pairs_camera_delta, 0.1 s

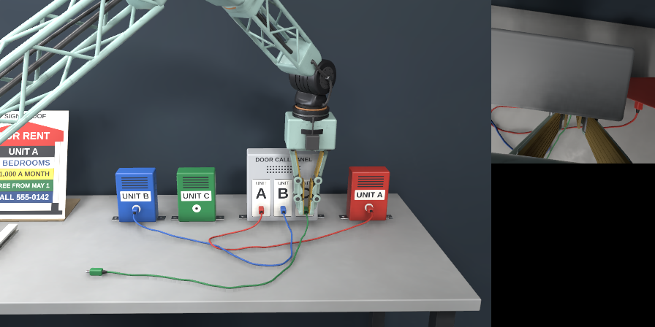R 158 107 1394, -1 94 34, 100 0 1, 13. Base. Camera 584, 0 -95 -30

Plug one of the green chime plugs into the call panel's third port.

position x=+1 y=-2 z=+8 rotation rx=+0.8 ry=+0.3 rz=-0.3 grip=-13
